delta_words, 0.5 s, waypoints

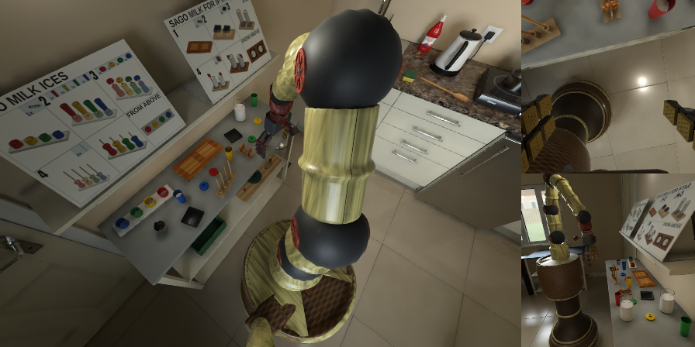R 53 680 551, -6 100 3, 73 2 69, 128. Base. Camera 921, 0 85 52, 100 0 0

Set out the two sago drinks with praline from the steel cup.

R left 100 up 23 near 64 tipaway 4 ccw 7 tipleft 8 close 15 B500500500
